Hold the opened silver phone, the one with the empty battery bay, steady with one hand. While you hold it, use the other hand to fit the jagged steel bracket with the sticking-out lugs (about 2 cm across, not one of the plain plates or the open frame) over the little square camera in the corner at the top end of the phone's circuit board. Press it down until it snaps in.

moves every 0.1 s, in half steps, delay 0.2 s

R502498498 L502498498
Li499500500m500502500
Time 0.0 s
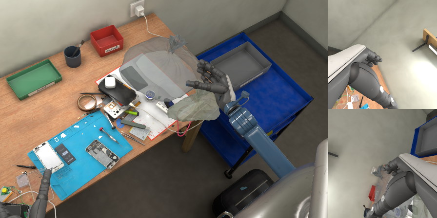C558 R564772459410499543541527587136t521485675i530648677m506649678r482650673l460647646e684801335 L423752330470506595595493531136t521515675i530352677m506351678r482350673l460353646e528796200

Li497500500m500527498r500515502l500503502
R502498500 Li494500500m501563479r501559491l502531509
Li493500499m502577446r502584458l509576494
Lm503556439r503571425l511586454
Lm502523456r501533434l506555433
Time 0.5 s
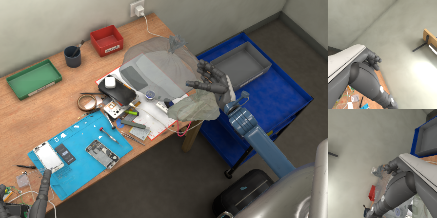C558 R564772459410499543541527587136t521485675i530648677m506649678r482650673l460647646e684801335 L423752330470506595595493531119t521516675i525352677m506399666r483392670l461373654e528796200

Lm501505483r501506465l502516452
Lm500502491r501500491l499498479
Lm500500494r501500497l500498494
Ri499500500m500497500 Ll501499496
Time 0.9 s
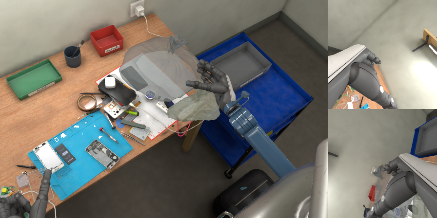C558 R564772459410499543541527587136t521485675i530648677m506649678r482650673l460647646e684801335 L423752330469506595595493531097t521516675i522357678m509438611r485443596l469446591e528796200

Ri497500500m500473498r500485502l500497502 Ll501500497
Ri494500500m501438479r501441491l502469509
Ri493500499m502423446r502416458l509424494
Rm503444439r503429424l511414454
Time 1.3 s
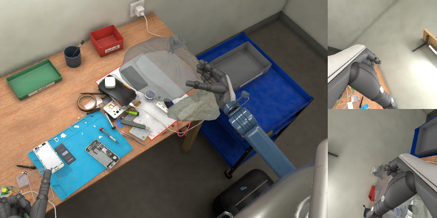C558 R564772459410499543541527587134t521485675i528648677m506632677r482640674l460645647e684801335 L423752330469506595595493531097t521516675i522357678m509438606r486443594l470445585e528796200

Rm502476456r501467434l506445432
Rm501495483r501494465l502484452
Rm500499491l499502479
Ri499501500m500500494r501501497l501501494 Li499499500
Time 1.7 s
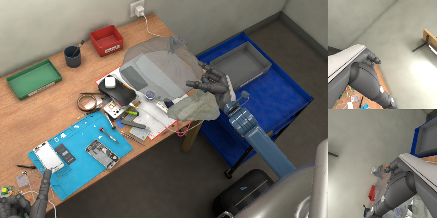C558 R564772459410499543541527587097t521484675i522643678m509562613r485556599l470553597e684801335 L423752330469506595595493531097t521516675i522357678m509438606r486443594l469445585e528796200

R495500495502498498500t500503501i499498500l501501495 L508500503499502504500t500497501i499502500
R487500490503496494500t500507501i500494500 L521504507493504511500t500493501i500506500
R475502481507492489500t500510501i500491500 L536510511488508518500t500490501i500509500
R466502474510490485500t500511501i500491500 L547514516483512524500t500489501i500509500
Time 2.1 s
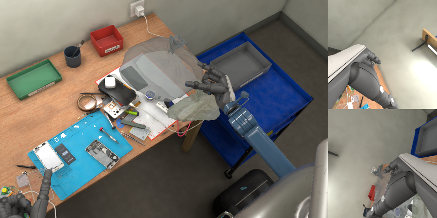C558 R563772459409500542541526588095t522486676i521642678m509562606r486557594l470555585e684801335 L424752331470507595595495530095t522514676i521358678m509438606r486443594l469445585e528796200

R460504471510488483500t500510500i500491500e512492533 L551516519481514527500t500490500i500509500e505482465
R458504471510486483500t500510500i500490500e515490540 L551518519482516529500t500490500i500510500
R458504471510486483500t500511500i500489500e513490541 L551518521482516529500t500489500i500511500
R458504471512486480500t500511500i500489500e509490541 L551520519482516529500t500489500i500505500
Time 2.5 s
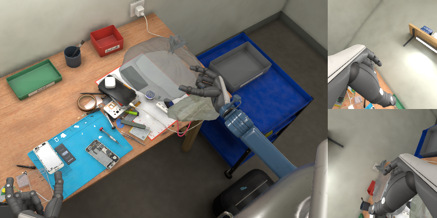C558 R555773453407508536537516592075t522500677i521629678m509562606r486557594l470555585e685801339 L434756334476514596596515522075t522500677i521371678m509438606r486443594l469445585e531794195

R458504471512486480500t500511500i500489500e508488543 L549518520482516529500t500496500i500503500
R460504471510486481500t500510500i500489494e506488548 L547520520481516527500t500497500i500501500
R458504471510486483500t500509498i500489487e504488548 L547518520481516527500t500499500i500504500m500500499
R458504471510486483500t500509493i501490482 L545520518480514529500t500489500i501512500m500500496r500499497l501499497
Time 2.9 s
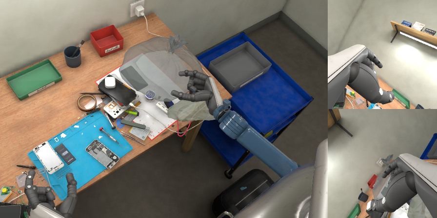C558 R546776447406519528530503595054t522513677i521615678m509562606r486557594l470555585e687799346 L444761339483523596592537508061t522490677i521378678m509438606r486443594l469445585e532790189

R458504471510486481500t500510486i502492485 L543520519480514529500t500498500i499500500m500501500r500499500l501500500
R458506471510486481500t500508485i502492491 L543520519482516529500i500496500m500500501
R458506473510486481500t500503492i502491497e493486555 L543520519481516527500
R458506471510486483500t501504491i501490499e491486558 L541520517479516527500
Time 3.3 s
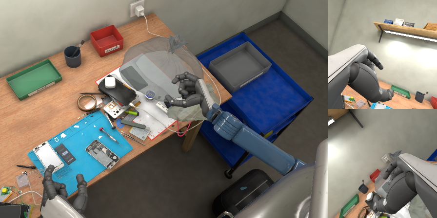C558 R537778441407530522520493598033t522526667i523601658m509562606r486557594l470555585e686797355 L454766343486534593583556492052t522485677i521384678m509439604r486443593l470444584e529787184

R458506471508486481500t502507494i501495500e489486556 L539520517480516529500
R458506471508484481500t502510495i501495500 L537520517482516529500
R458506473510484481500t501510498i500496500 L537522517481516527500
R460508475510486481500t501508499 L537522517481516527500
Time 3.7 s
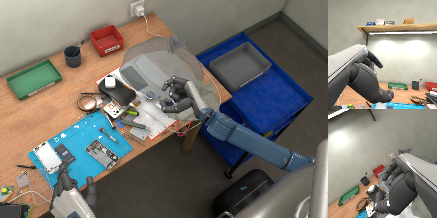C558 R528780435410541515510485598022t523533656i525592657m509562606r486557594l470555585e684795365 L462771347487544589568569475057t522487677i522379678m509438606r486443594l470445585e521782180

R458508473508486481500t501503500 L535520518480516529500
R458508473508484481500t500501500e471484552 L535520520480516529500e417462495
R458508473508484483500t500502500e471484552 L535520518479516527500e411458500
R458508473508486483500t500499500e466484547 L535522518481514527500e412458504
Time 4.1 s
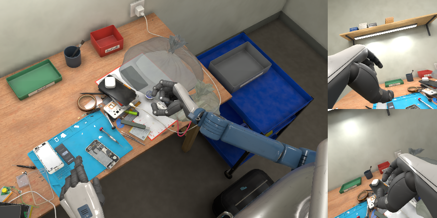C558 R519783429416553510497478597012t525542655i525589657m509561606r486557594l470555585e678793374 L469777350486554583549577458057t522487677i522379678m509438606r486443594l470445585e511777178

R458510473508486481500t500503498i501496498m500500498r500500499l500500499 L532522516481514527500e411454510
R458510473508486481500t500502500i500499500m500501500r500499500l501500500 L530524516480516529500e409454516
R458512473508484481500t500503499i500498499r500499500 L528524516479516527500e408454522
R460512475508484481500t500505499i500496499m500500497r500501497l501501497 L528524516479516527500e407452528
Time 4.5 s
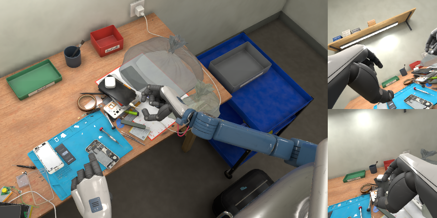C558 R510786424423563505484473595010t524543654i525587656m509561604r486557593l469555584e671790383 L475782354482562577528578444057t522487677i522379678m509438606r486443594l470445585e494769179

R461512477506486481500t500501500i500501500m500500501r500501500l500501500 L528522516479516527500e412452534
R461512477506486481500r500500501l500500501 L526524515479516527500e418456539
R461514477508486481500t500498501 L526524515481516527500e425460542
R461516477506484481500 L524526515481516527500
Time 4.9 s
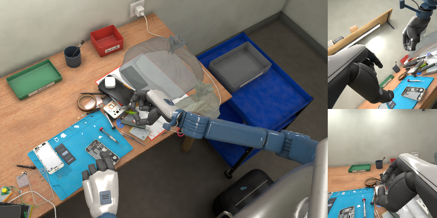C558 R501790418432573501471471591006t525547654i525586656m509562604r486557592l470556583e662788391 L480789357476568569506572431057t522487677i522379678m509438606r486443594l470445585e477761184

R461516477506484481500 L524526515479516527500
R461516479506486481500 L522528513479516527500
R461518479505486479500 L520528514479516527500
R463520479503486479500 L520528514479516527500
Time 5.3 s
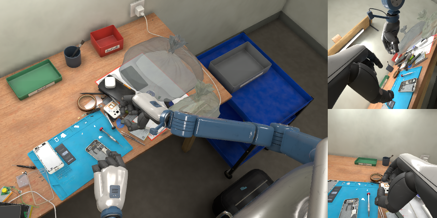C558 R493795414443582499457472586009t524545654i525588656m509562606r486557594l470555585e651785397 L484795360468572562484560422057t522487677i522379678m509438606r486443594l470445585e464754193

R463522481504486481500 L518528514479516527500
R463524483504486481500 L518528514479516527500
R463524483501486480500e442476522 L518528514479514527500
R466526486501486480500 L516530512479514527500
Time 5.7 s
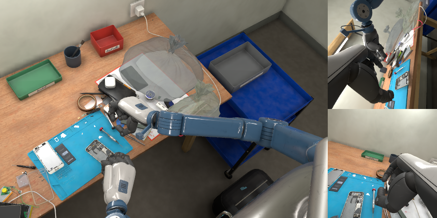C558 R485800409456590496445477580009t524545654i525588656m509562606r486557594l470555585e639782400 L487802362459573555464543417057t522487677i522379678m509438606r486443594l470445585e456752203

R468530488501486480500 L514532512479514527500
R470534488499486480500 L514530512481516527500
R471532492500488482500 L511528511481514525500
R477532495500488482500 L509528509483512522500
